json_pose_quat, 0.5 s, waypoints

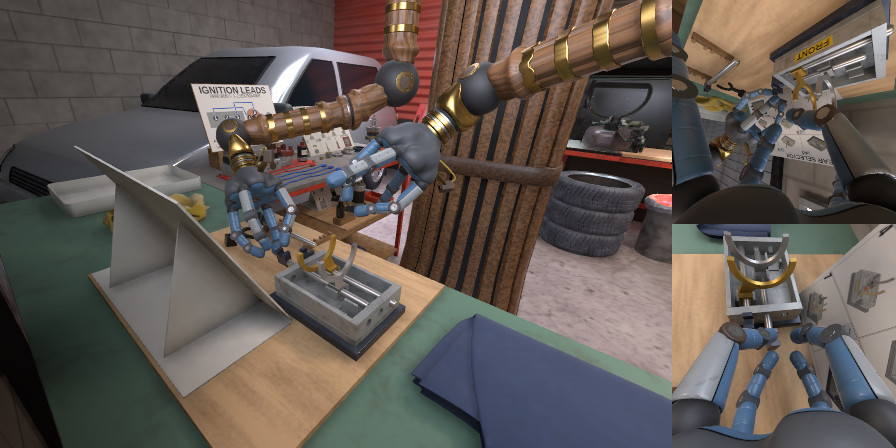R 477 -296 88, 33 67 -66, 58 -70 -42, 33, tips 0 -27 179, 26 0 178, 0 26 179, -26 0 179. L 396 -146 192, 43 -56 -71, 16 82 -55, 15, tips 0 17 179, 146 0 158, 0 -18 179, -146 0 158. Base. Camera 876 114 395, -77 -48 -42, -54 84 3
{"right": {"position": [0.477, -0.296, 0.088], "rotation": [0.310, -0.881, -0.235, -0.268], "gripper": 0.033, "thumb": [0.000, -0.027, 0.179], "index": [0.026, 0.000, 0.178], "middle": [0.000, 0.026, 0.179], "ring": [-0.026, 0.000, 0.179]}, "left": {"position": [0.396, -0.146, 0.192], "rotation": [0.234, 0.009, 0.925, -0.300], "gripper": 0.015, "thumb": [0.000, 0.017, 0.179], "index": [0.146, 0.000, 0.158], "middle": [0.000, -0.018, 0.179], "ring": [-0.146, 0.000, 0.158]}, "base": [0.000, 0.000, 0.000]}

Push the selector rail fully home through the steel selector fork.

{"right": {"position": [0.480, -0.274, 0.083], "rotation": [0.315, -0.875, -0.245, -0.273], "thumb": [0.000, -0.026, 0.179], "ring": [-0.027, 0.000, 0.179]}, "left": {"position": [0.395, -0.145, 0.192], "rotation": [0.234, 0.008, 0.925, -0.301], "middle": [0.000, -0.017, 0.179]}}
